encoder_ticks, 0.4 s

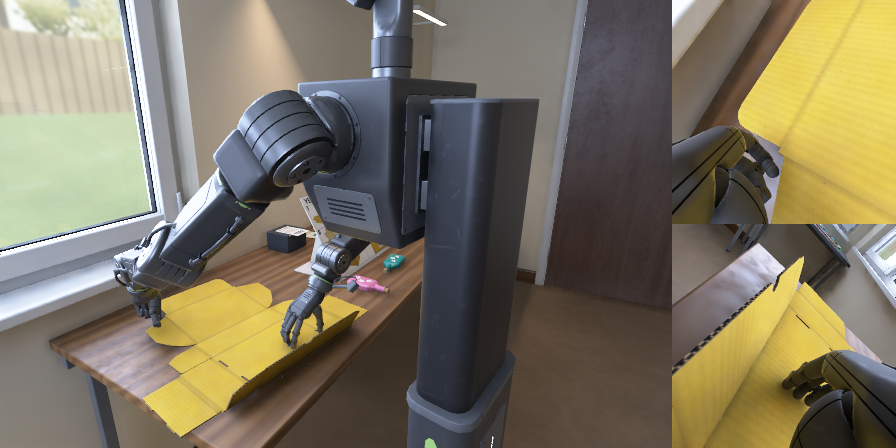R joints 45 39 -103 108 34 -30 3, 292 -25 14, 6 1 -100, 9 100 1, 77, tips 12 -4 104, 18 85 105, 3 85 105, -11 86 102, -23 84 88. L joints 45 14 -38 38 48 -54 -18, 608 188 21, -26 4 -97, -87 42 25, 30, tips 12 -9 91, 13 -67 91, 5 -37 62, -8 -33 56, -18 -33 50. Torso joints 811. Base. Camera -310 551 552, 63 -72 -29, -76 -65 -1
2557,2489,872,3282,2432,1712,2081,77,12,-4,104,18,85,105,3,85,105,-11,86,102,-23,84,88,2563,2207,1611,2477,2593,1433,1840,30,12,-9,91,13,-67,91,5,-37,62,-8,-33,56,-18,-33,50,811,0,0,2048

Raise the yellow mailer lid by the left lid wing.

2554,2474,869,3256,2435,1700,2085,77,16,-3,104,18,85,105,-1,86,107,-11,86,102,-24,86,87,2571,2199,1612,2453,2597,1443,1827,31,13,-10,91,12,-69,91,6,-37,62,-8,-33,55,-17,-32,50,810,0,0,2048
